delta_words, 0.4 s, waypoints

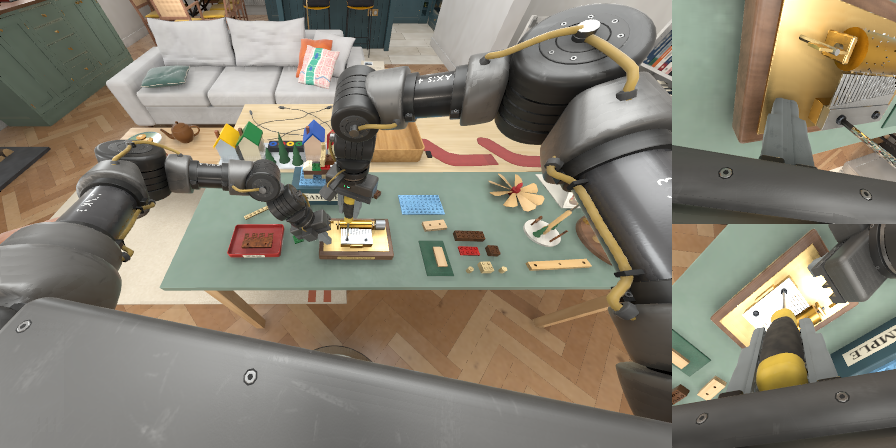R 35 457 372, 0 100 -1, -90 0 43, 29. L -27 613 377, 48 88 0, 88 -48 0, 0. Base. Head 10 54. Camera 667, 0 81 58, 100 0 0

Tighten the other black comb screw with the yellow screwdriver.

R right 1 up 4 away 2 ccw 3 close 29 L right 1 down 6 tipaway 0 open 1 B500500500 E499500
